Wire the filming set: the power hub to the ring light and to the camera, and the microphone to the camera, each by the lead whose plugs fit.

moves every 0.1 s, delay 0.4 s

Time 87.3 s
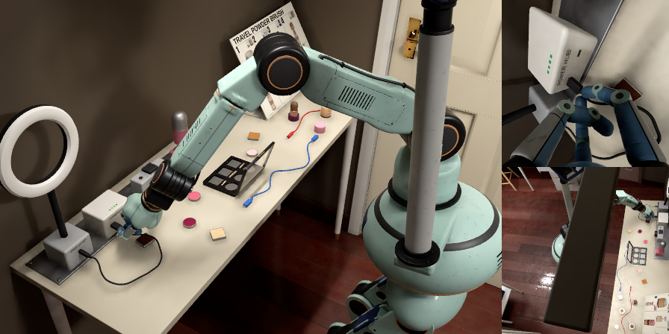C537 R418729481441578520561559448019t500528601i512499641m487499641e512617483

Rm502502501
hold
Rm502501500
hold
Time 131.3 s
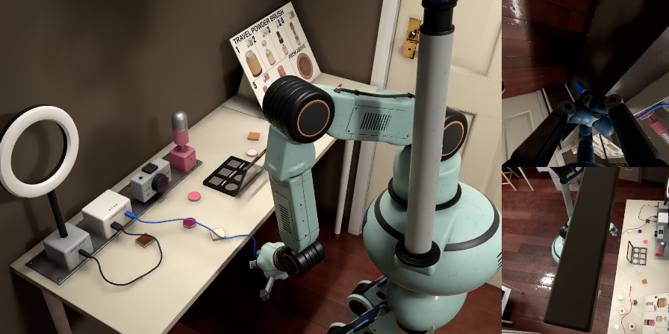C537 R503756478463574556445434551014t500529601i489492622m502499638e519623450

Ri510508511m486507507
Rt500500502i512509513
Ri513509511m489506503
Rt500500502i514509510m492504502
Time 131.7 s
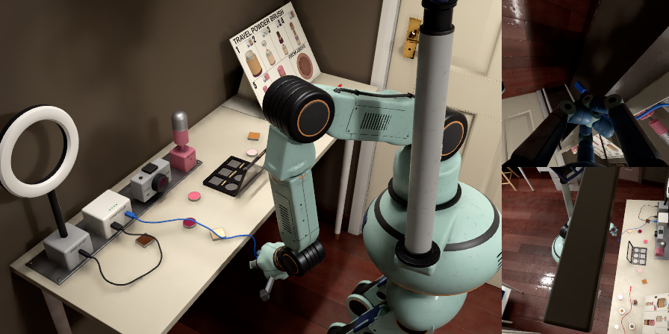C537 R503756478463574556445434551013t500528599i489492622m502500638e519623450

Ri514508509
Rt500500501i511506507
Rt500500498i508504505
Rt500500497
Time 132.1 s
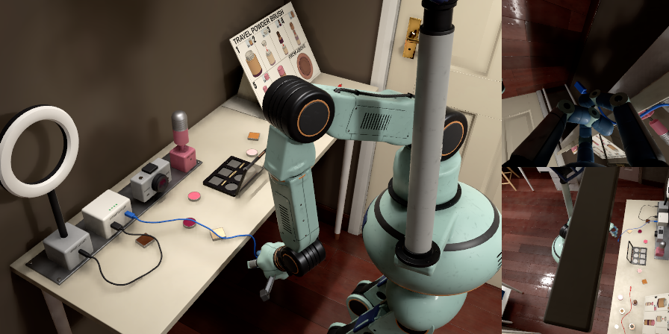C537 R503756478463574556445434551014t500528601i502501637m487507646e519623450

hold
Ri501501501
Rt500500501
hold
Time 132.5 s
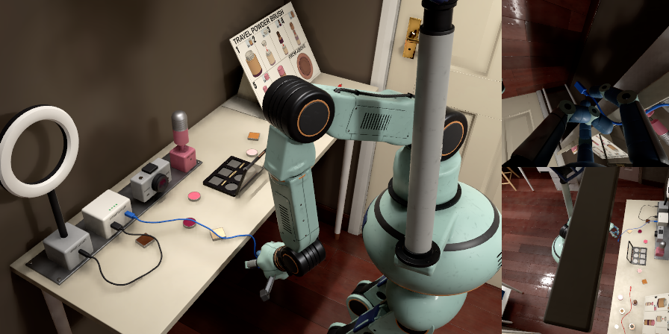C537 R503756478463574556445434551027t500528601i516509646m484509647e519623450

Rt500500502
Rt500500502
hold
R501506506
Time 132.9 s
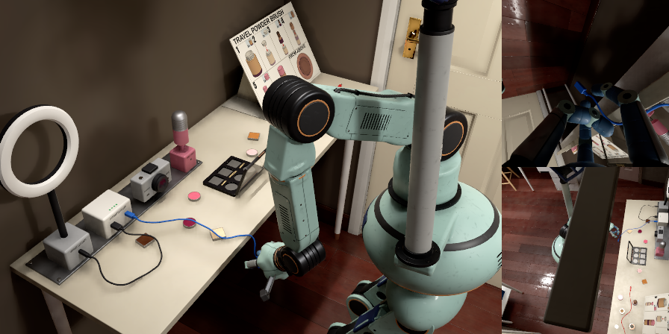C537 R503756478463574556445434551028t500528600i517510647m484509647e519623450

R502513513
R502513515
R501508512
R500504509
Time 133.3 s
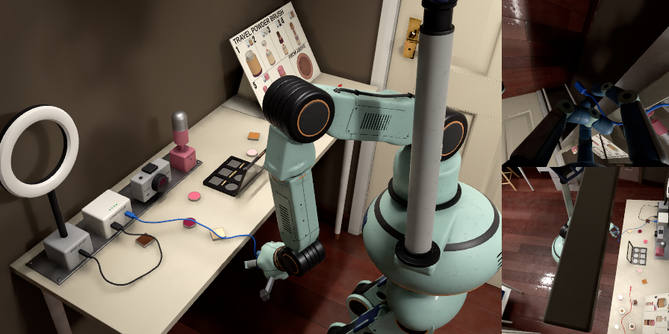C537 R503756478463574556445434551028t500528602i517510647m484509647e518624451

R498502506
R498501504
hold
hold
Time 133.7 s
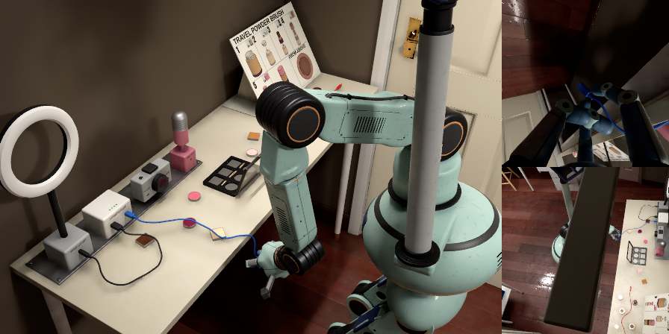C537 R503761484463574556445434551028t500528603i517510647m484509647e515629454

hold
hold
hold
hold
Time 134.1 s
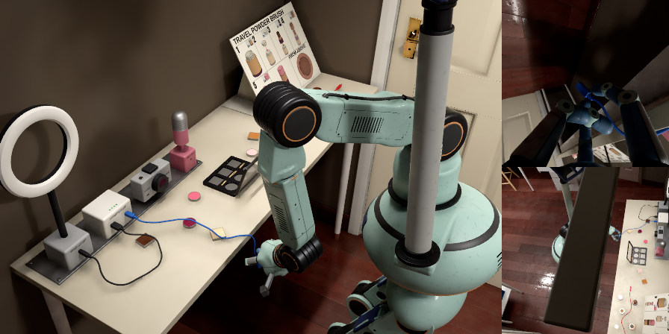C537 R502761485463574556445434551028t500528602i517510647m484509647e514629455

hold
hold
hold
hold
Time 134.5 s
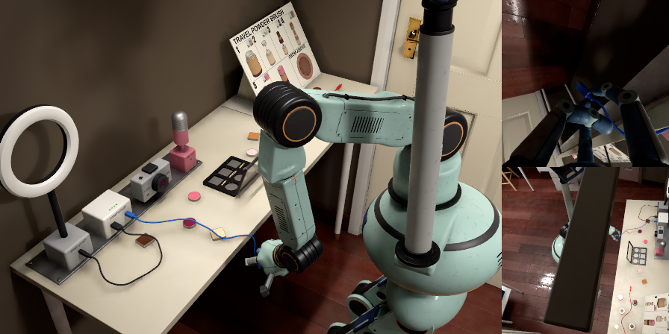C537 R502761485463574556445434551028t500528603i517510647m484509647e514629455

hold
hold
hold
hold
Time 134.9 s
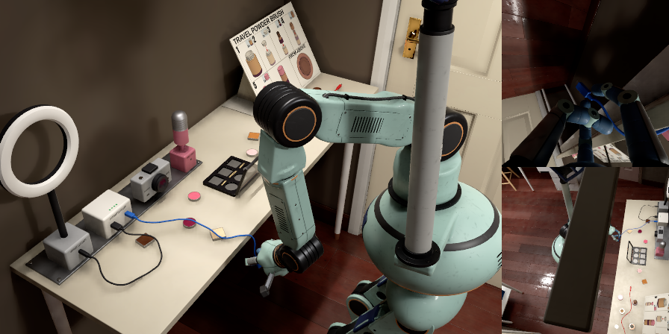C537 R502761485463574556445434551028t500528602i517510647m484509647e514629455

hold
hold
hold
hold
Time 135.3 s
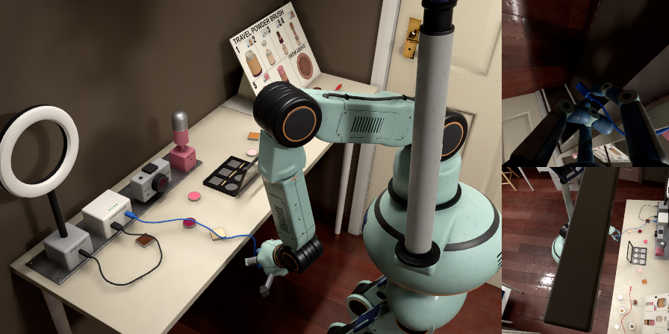C537 R502761485463574556445434551028t500528602i517510647m484509647e514629455

Ri487493495m514492494
Ri484491491m516491491
Ri485491491m515491491
Ri486491489m514492489
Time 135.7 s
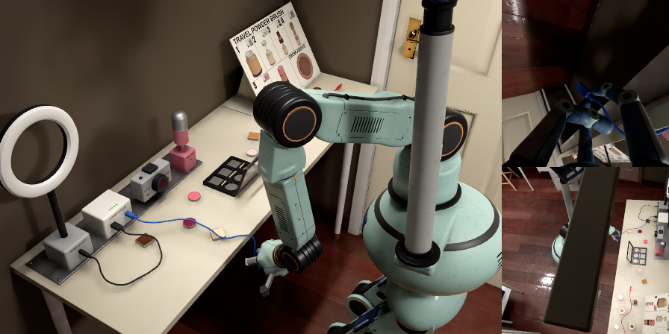C537 R502761485463574556445434551028t500528602i517510647m484509647e514629455

Ri485493489m515494489
Ri485494489m515495489
Rt500500498i484496488m516496488
Rt500500497
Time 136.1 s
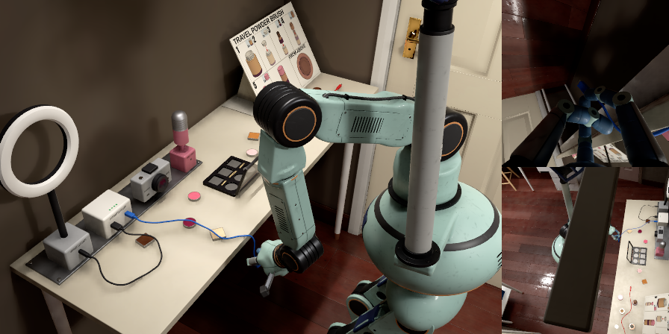C537 R502761485463574556445434551011t500528602i506501641m495500640e514629455

Rt500500498i484497488
Rm516498488
Ri484497488
Rt500500501
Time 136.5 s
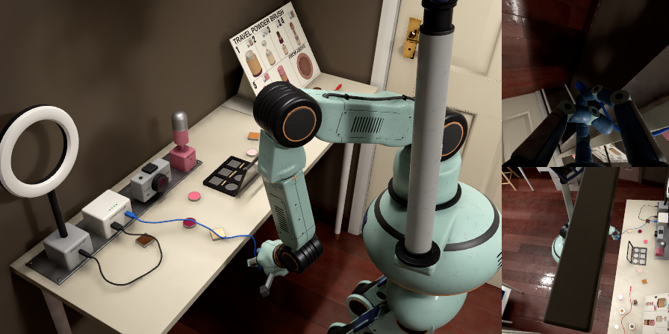C537 R502761485463574556445434551011t500528601i506497638m495495638e514629455

Rt500500502m516499488
Rt500500502i483498488m516499488
hold
hold
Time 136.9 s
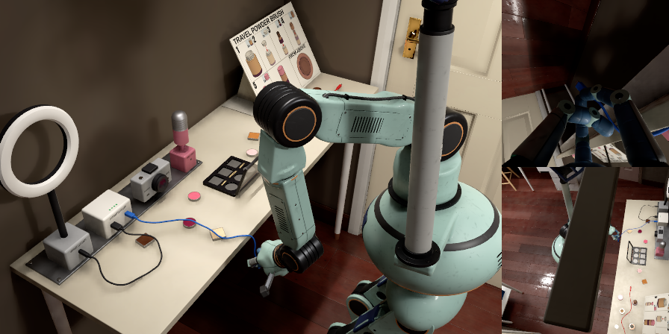C537 R502761485463574556445434551012t500528600i506495637m496494636e514629455

Rt500500498
hold
hold
hold
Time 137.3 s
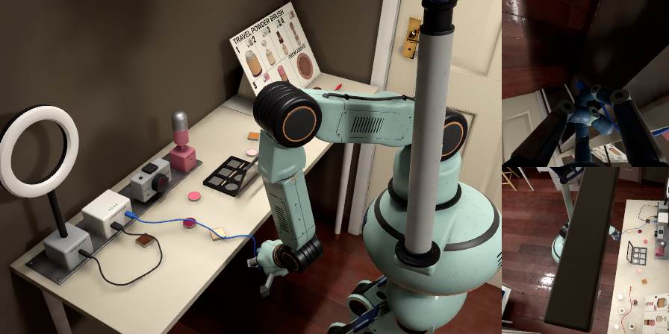C537 R502761485463574556445434551012t500528602i505495637m495494636e514629455

hold
Rt500500501
Rt500500502
hold
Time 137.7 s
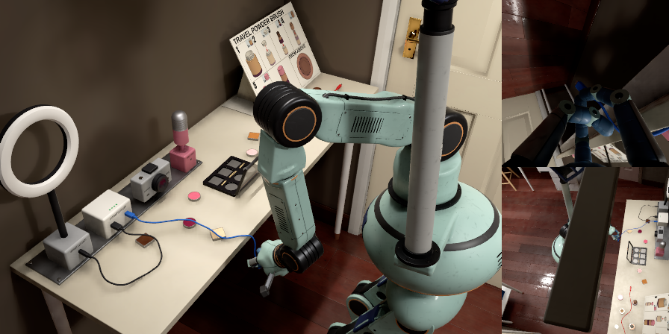C537 R502761485463574556445434551012t500528600i505495637m495494636e514629455

hold
hold
Rt500500498
hold
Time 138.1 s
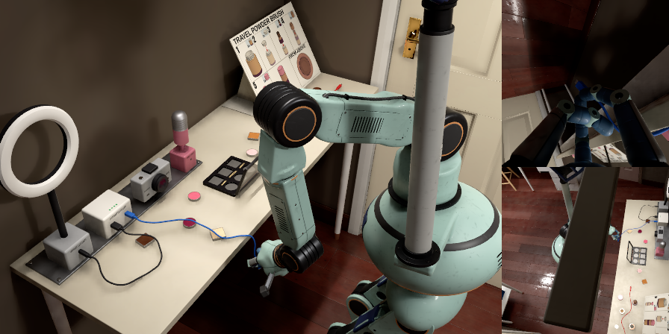C537 R502761485463574556445434551012t500528602i505495637m495494636e514629455

hold
hold
hold
Rt500500501
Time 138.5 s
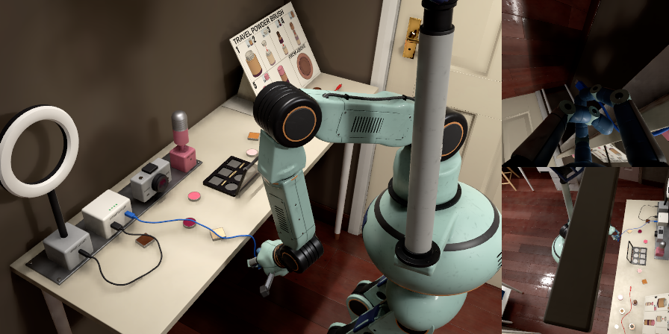C537 R502761485463574556445434551012t500528601i505495637m495494636e514629455

Rt500500502
Ri486500492m514500492
Ri510514508m490514509
hold
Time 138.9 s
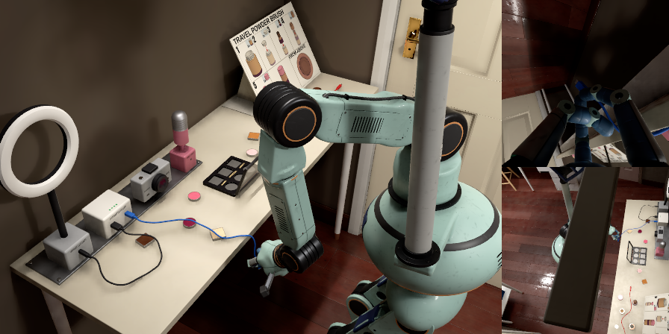C537 R502761485463574556445434551012t500528600i505495637m495494636e514629455

Rt500500498i510511507m490512508
Ri506504504m493506504
hold
hold
